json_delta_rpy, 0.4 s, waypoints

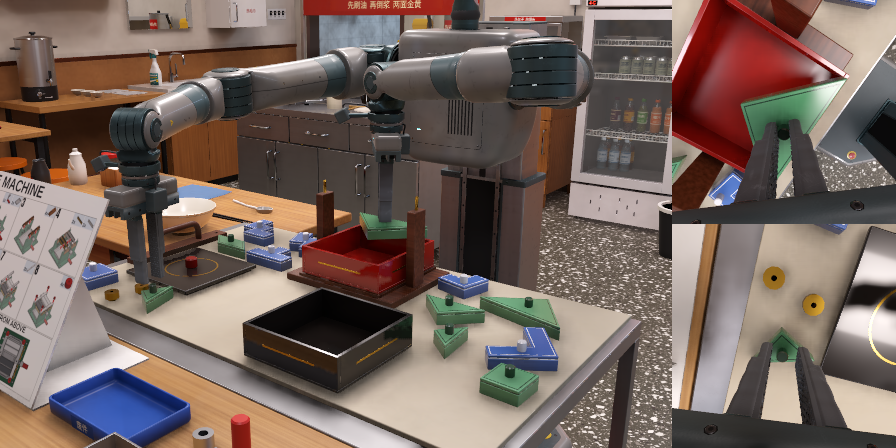R 814 -190 68, -1 0 -100, -99 -12 1, 27. L 418 41 128, 0 0 -100, -77 -64 0, 13. Base. Camera 1533 827 517, -74 -61 -29, -63 78 -1

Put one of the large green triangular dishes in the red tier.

{"right": {"position": {"x": -0.6, "y": 2.1, "z": -6.4}}, "left": {"position": {"x": -1.1, "y": 1.0, "z": -4.1}, "grip": 0.00}}
